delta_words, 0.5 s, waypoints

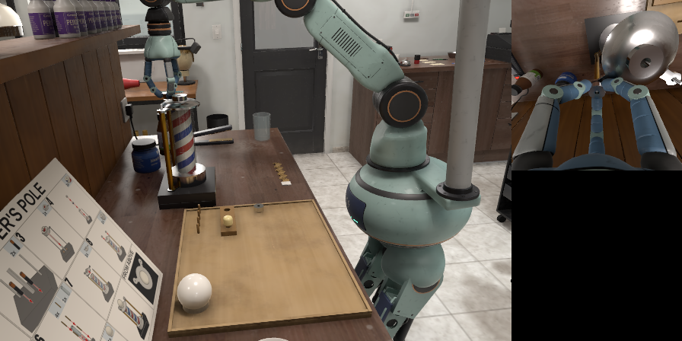R -250 212 1080, -1 100 0, -51 0 -86, 19, tips 0 -18 146, 16 8 146, -15 9 146. Base. Camera 494, -1 39 92, 100 3 0

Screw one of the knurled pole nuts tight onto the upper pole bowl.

R left 1 near 1 cw 64 close 14t500511495i486495493m513492493 B500500500
